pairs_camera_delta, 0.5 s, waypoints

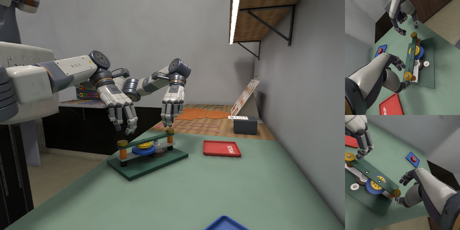R -152 41 600, 3 98 21, 76 11 -64, 42, tips 15 18 124, 24 75 126, 6 75 125, -10 41 66, -22 39 60. L -11 25 730, 0 98 20, 25 -20 95, 42, tips 15 -19 124, 24 -75 125, 6 -75 125, -10 -40 66, -21 -39 60. Base. Camera 1121, 0 -98 -20

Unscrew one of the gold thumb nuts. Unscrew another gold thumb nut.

R: position x=-4 y=+17 z=-1 rotation rx=-0.2 ry=+1.4 rz=+1.9 thumb thumb_x=+0 thumb_y=+0 thumb_z=+0 index index_x=+0 index_y=+0 index_z=+0 middle middle_x=+0 middle_y=-1 middle_z=+0 ring ring_x=+0 ring_y=+0 ring_z=+0 little little_x=+0 little_y=+0 little_z=+0 | L: position x=+0 y=+5 z=+1 rotation rx=+0.0 ry=+3.3 rz=+0.7 grip=+1 thumb thumb_x=+0 thumb_y=+0 thumb_z=+0 index index_x=+0 index_y=+0 index_z=+0 middle middle_x=+0 middle_y=+0 middle_z=+0 ring ring_x=+0 ring_y=+0 ring_z=-1 little little_x=+0 little_y=+1 little_z=+0
